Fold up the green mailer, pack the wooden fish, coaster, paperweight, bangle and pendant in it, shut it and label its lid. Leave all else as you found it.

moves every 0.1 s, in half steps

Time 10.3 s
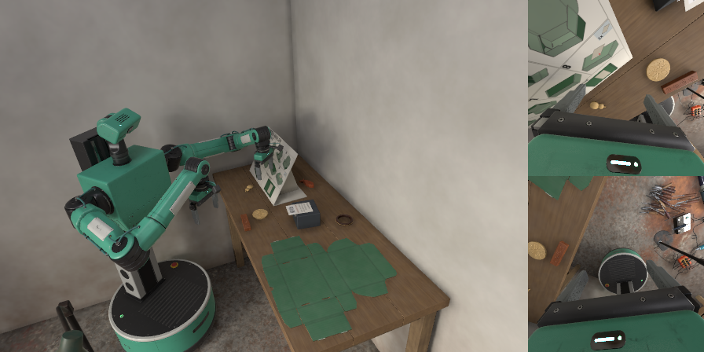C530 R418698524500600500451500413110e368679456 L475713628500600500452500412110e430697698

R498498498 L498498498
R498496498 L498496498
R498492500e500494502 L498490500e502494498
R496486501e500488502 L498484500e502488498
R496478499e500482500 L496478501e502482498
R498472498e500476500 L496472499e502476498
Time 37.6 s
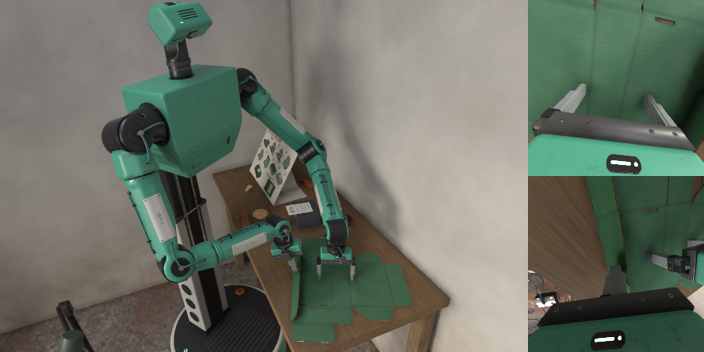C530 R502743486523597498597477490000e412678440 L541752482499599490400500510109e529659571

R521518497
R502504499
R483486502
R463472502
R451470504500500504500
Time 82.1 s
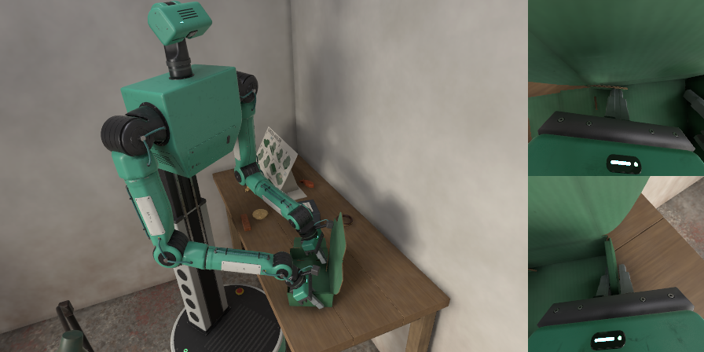C530 R521751451557582491490496401013e401683461 L531742497539591485464500407000e458683580

L462448536506500513500
L451452550508498521500
L445468560510494526500
L440486569510490531500
L442504568511490532500
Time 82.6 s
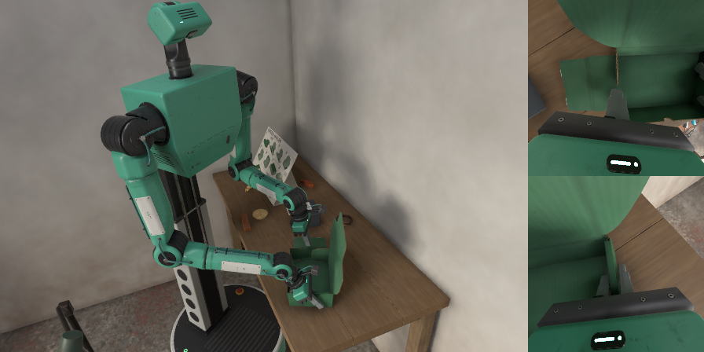C530 R521751451557582491490496401013e401683461 L516733514518598494470499405000e450681588

L457540545510492526500
L475568517507494519500
L490552483504494513500
L498522454503494510500
L496506442
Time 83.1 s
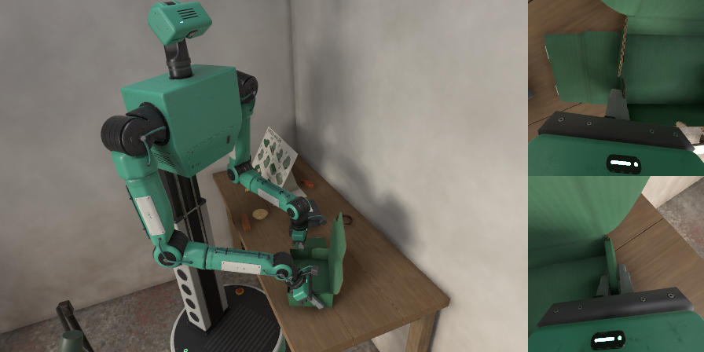C530 R521751451557582491490496401013e401683461 L512744511504600499475500403000e449682584

L489500441
L480500450
L471500458
L468500471
L471500481500498500500
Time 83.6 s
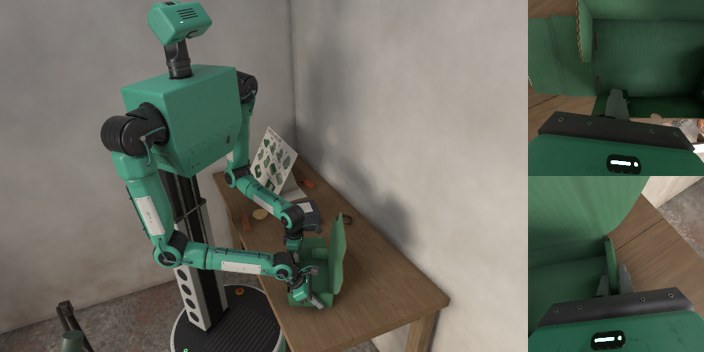C530 R521751451557582491490496401013e401683461 L505744500504600499476500403000e448683575

L484500490
L497494499
L519464513500492500500
L539436530501482502500
L544444554501484502500e511500523
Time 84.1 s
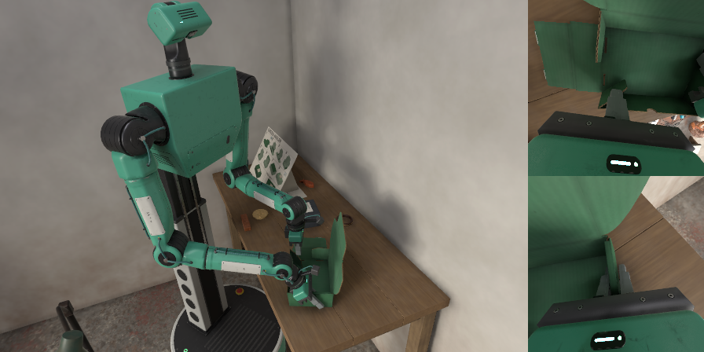C530 R521751451557582491490496401013e401683461 L509734504503600499484500401000e446682574

L543468575501490502500e513500545
L541486589500494504500e511496555
L538494593500496504500
L535502592502498504500
L531510592
